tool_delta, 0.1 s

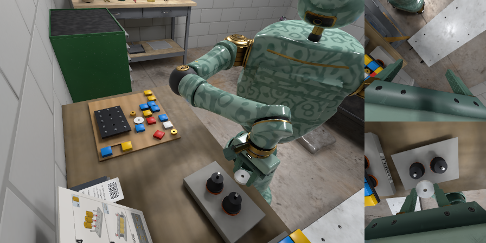R 214 475 313, 0 100 1, -55 -1 83, 42. L 612 368 142, 0 100 0, 92 0 -40, 110. Base. Camera 625, 5 67 74, 100 -7 0

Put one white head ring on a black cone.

R497479509501500500490 L500499500
